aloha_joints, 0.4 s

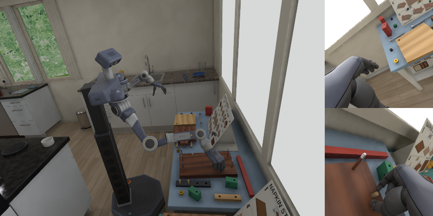R joints 50 51 -57 54 3 -68 66, 584 -533 47, 4 -8 -100, 42 -90 9, 10, tips 15 29 124, 15 66 126, 6 43 70, -10 41 61, -21 40 56. L joints 91 65 -67 115 71 -83 4, 413 361 245, 0 0 -100, -98 17 0, 96, tips 15 12 123, 21 -106 124, 4 -106 125, -13 -107 122, -28 -104 102. Torso joints 661. Base. Camera 194 -1287 887, 12 89 -43, 97 -20 -13
[1.584, 1.133, -1.163, 2.005, 1.247, -1.455, 0.070, 1.00, 0.015, 0.012, 0.123, 0.021, -0.106, 0.124, 0.004, -0.106, 0.125, -0.013, -0.107, 0.122, -0.028, -0.104, 0.102, 0.878, 0.896, -1.001, 0.948, 0.059, -1.186, 1.150, 0.11, 0.015, 0.029, 0.124, 0.015, 0.066, 0.126, 0.006, 0.043, 0.070, -0.010, 0.041, 0.061, -0.021, 0.040, 0.056, 0.661, 0.000, 0.000, 0.000]

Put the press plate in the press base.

[1.584, 1.134, -1.163, 2.006, 1.248, -1.456, 0.070, 1.00, 0.015, 0.012, 0.123, 0.021, -0.106, 0.124, 0.004, -0.106, 0.125, -0.013, -0.107, 0.122, -0.028, -0.104, 0.102, 0.900, 0.931, -1.015, 1.006, 0.097, -1.248, 1.133, 0.11, 0.015, 0.028, 0.124, 0.015, 0.065, 0.126, 0.006, 0.043, 0.073, -0.010, 0.041, 0.064, -0.021, 0.040, 0.058, 0.661, 0.000, 0.000, 0.000]
